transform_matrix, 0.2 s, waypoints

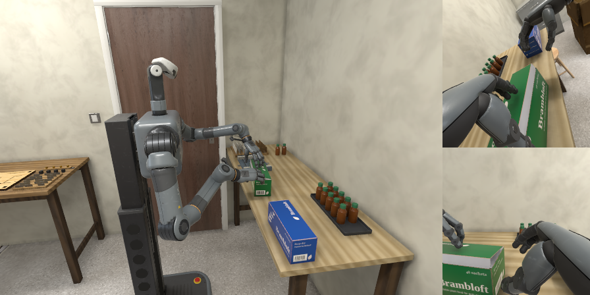R 488 31 993, 43 56 -71, 90 -30 31, 58, tips 17 10 124, 27 84 125, 6 84 125, -16 85 121. L 534 232 995, 2 -4 -100, -46 89 -4, 96, tips 17 9 123, 29 -103 124, 6 -103 125, -18 -103 121. Base. Camera 188 -1018 1535, 12 94 -32, 99 -14 -3
right matrix: 0.036 0.901 0.433 0.488 0.773 -0.300 0.560 0.031 0.634 0.315 -0.707 0.993; gripper: 0.058; thumb: 0.017 0.010 0.124; index: 0.027 0.084 0.125; middle: 0.006 0.084 0.125; ring: -0.016 0.085 0.121
left matrix: -0.887 -0.461 0.024 0.534 -0.462 0.886 -0.037 0.232 -0.005 -0.044 -0.999 0.995; gripper: 0.096; thumb: 0.017 0.009 0.123; index: 0.029 -0.103 0.124; middle: 0.006 -0.103 0.125; ring: -0.018 -0.103 0.121
base: 0.000 0.000 0.000

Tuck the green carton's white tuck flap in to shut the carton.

right matrix: 0.036 0.901 0.433 0.488 0.773 -0.300 0.559 0.030 0.634 0.314 -0.707 0.993; thumb: 0.017 0.010 0.123
left matrix: -0.887 -0.461 0.012 0.528 -0.462 0.887 -0.017 0.232 -0.003 -0.021 -1.000 0.997; thumb: 0.017 0.010 0.123
